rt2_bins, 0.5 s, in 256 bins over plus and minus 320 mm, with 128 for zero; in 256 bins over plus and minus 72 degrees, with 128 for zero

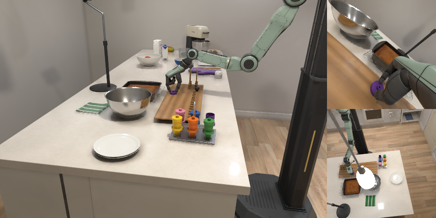R 717 -48 62, 0 0 -100, 99 11 0, 13, tips 19 32 149, 21 74 150, 8 53 78, -14 50 70. Base. Camera 496 1556 588, 16 -91 -38, -98 -17 0

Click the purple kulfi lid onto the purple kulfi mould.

0 121 142 142 128 128 129 255 128 128 128 128 128 128 128 128 128 128 128 128 128 128 128
